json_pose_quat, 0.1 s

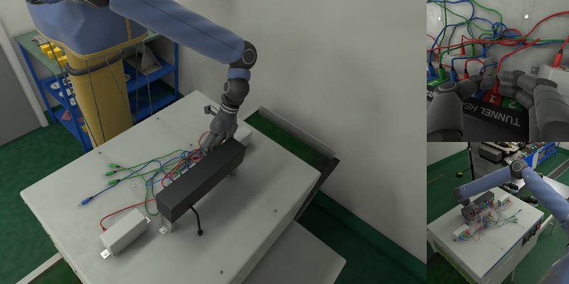R 908 -135 103, 0 -28 -96, -2 96 -28, 3, tips 0 -15 159, 15 9 160, -15 11 160. Base. Camera 1302 -660 887, -41 54 -74, 73 68 9
{"arm": {"position": [0.908, -0.135, 0.103], "rotation": [0.003, 0.009, -0.990, 0.141], "gripper": 0.003, "thumb": [0.000, -0.015, 0.159], "index": [0.015, 0.009, 0.160], "middle": [-0.015, 0.011, 0.160]}, "base": [0.000, 0.000, 0.000]}

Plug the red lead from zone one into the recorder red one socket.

{"arm": {"position": [0.908, -0.134, 0.103], "rotation": [0.004, 0.006, -0.990, 0.141], "gripper": 0.032, "thumb": [0.000, -0.031, 0.159], "index": [0.015, 0.026, 0.160], "middle": [-0.015, 0.027, 0.160]}}
